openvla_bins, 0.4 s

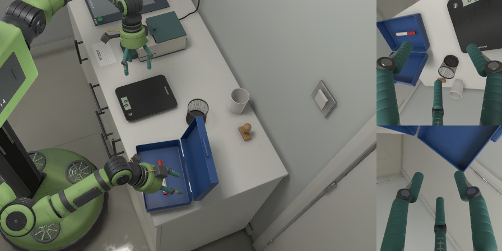R -45 185 1302, 63 27 73, 23 -96 16, 52. L -183 -204 1457, -1 76 65, -46 -58 67, 83. Camera 1480, 8 -47 -88

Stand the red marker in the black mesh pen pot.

112 159 115 128 128 128 129 142 171 153 91 63 77 176
